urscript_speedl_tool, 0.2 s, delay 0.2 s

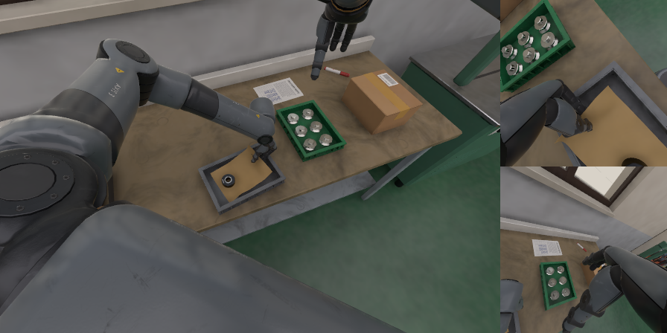R 159 280 445, 0 100 0, 41 0 91, 96, tips 17 -13 122, 29 106 123, 6 107 125, -18 107 121. L 26 676 434, -48 84 -25, -73 -54 -41, 0, tips 16 -36 125, 24 -52 125, 6 -51 125, -13 -49 122. Camera 1545, 0 86 51, 100 0 0

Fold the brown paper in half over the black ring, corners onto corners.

speedl(in_tool([0.000, 0.000, 0.000, 0.00, 0.00, 0.00]), a=5) # right
rq_move(0) # right
set_thumb([0.000, 0.000, 0.000]) # right
set_index([0.000, 0.000, 0.000]) # right
set_middle([0.000, 0.000, 0.000]) # right
set_ring([0.000, 0.000, 0.000]) # right
speedl(in_tool([0.018, -0.003, -0.006, 0.00, -0.07, 0.11]), a=5) # left
rq_move(255) # left
set_thumb([0.000, 0.000, 0.000]) # left
set_index([0.000, 0.000, 0.000]) # left
set_middle([0.000, 0.000, 0.000]) # left
set_ring([0.000, 0.000, 0.000]) # left
